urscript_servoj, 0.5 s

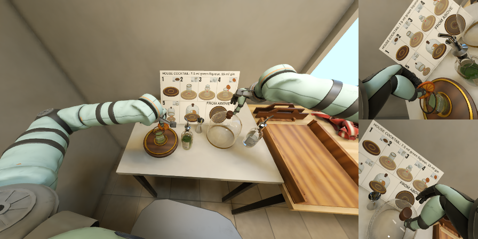R joints 84 61 -68 110 85 -79 97, 534 -119 223, -1 18 -98, 100 4 0, 50, tips 13 8 104, 17 70 105, 3 70 105. L joints 59 58 -52 131 83 -120 121, 438 172 154, -1 5 -100, -100 -9 0, 0, tips 13 -33 104, 17 -45 105, 3 -45 105. Torso joints 279. Base. Head 13 43. Camera 120 18 565, 65 16 -74, 22 -98 -2
servoj([1.4627, 1.0606, -1.1876, 1.9141, 1.4911, -1.3858, 1.6871]) # right
rq_move(97) # right
set_thumb([0.013, 0.008, 0.104]) # right
set_index([0.017, 0.070, 0.105]) # right
set_middle([0.003, 0.070, 0.105]) # right
servoj([1.0253, 1.0125, -0.9090, 2.2920, 1.4518, -2.0946, 2.1035]) # left
rq_move(255) # left
set_thumb([0.013, -0.033, 0.104]) # left
set_index([0.017, -0.045, 0.105]) # left
set_middle([0.003, -0.045, 0.105]) # left
set_torso([0.279])
set_base([0.000, 0.000, 0.0000])
set_head([0.2183, 0.7509])

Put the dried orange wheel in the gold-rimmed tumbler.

set_thumb([0.013, 0.007, 0.104]) # right
set_middle([0.003, 0.071, 0.105]) # right
servoj([0.9567, 1.0131, -0.9016, 2.2984, 1.3508, -2.0255, 2.0668]) # left
set_thumb([0.014, -0.043, 0.100]) # left
set_index([0.017, -0.038, 0.102]) # left
set_middle([0.003, -0.042, 0.103]) # left
set_base([0.000, 0.000, -0.0001])
set_head([0.2170, 0.7503])
